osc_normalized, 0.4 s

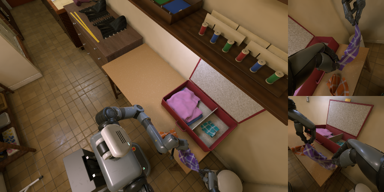R 450 -332 183, -6 46 -89, 87 46 18, 0, tips 17 41 124, 24 51 125, 6 45 124, -14 43 56. L 429 -145 163, -2 0 -100, -89 46 2, 0, tips 17 -40 124, 25 -58 123, 6 -49 125, -14 -43 56. Base. Camera 132 -132 1218, 24 40 -88, 86 -51 0

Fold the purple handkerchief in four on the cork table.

[-0.091, -0.018, 0.225, 0.003, 0.170, -0.226, 1.00, 0.000, 0.000, 0.000, 0.000, 0.000, 0.000, 0.000, 0.000, 0.000, 0.000, 0.000, 0.000, -0.118, 0.005, 0.223, -0.003, -0.004, 0.043, 1.00, 0.000, 0.000, 0.000, 0.000, 0.000, 0.000, 0.000, 0.000, 0.000, 0.000, 0.000, 0.000, 0.000, 0.000, 0.000]
